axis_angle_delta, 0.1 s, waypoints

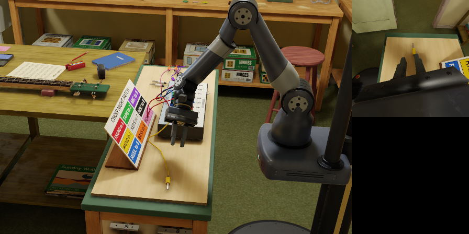R 471 144 128, 5 76 -65, 95 17 26, 24. Base. Camera 378 1486 998, 7 -87 -49, -100 -9 2

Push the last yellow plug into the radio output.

position: 3.0 3.0 -5.2; rotation: 0.02 0.95 -0.33 14.0
base: 0.0 0.0 0.0
